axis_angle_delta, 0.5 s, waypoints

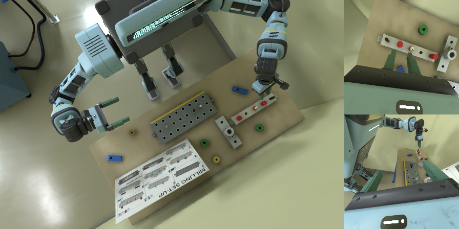R 311 -296 247, 7 97 -22, 90 3 43, 110. L 570 307 124, 44 5 -90, 11 -99 0, 30. Base. Camera 558 -179 1199, -12 6 -99, 52 86 -2

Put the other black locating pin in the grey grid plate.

right position: 0.0 0.0 0.0
left position: 2.1 5.7 -3.2; rotation: 0.07 -0.12 0.99 5.1
base: 0.0 0.0 0.0
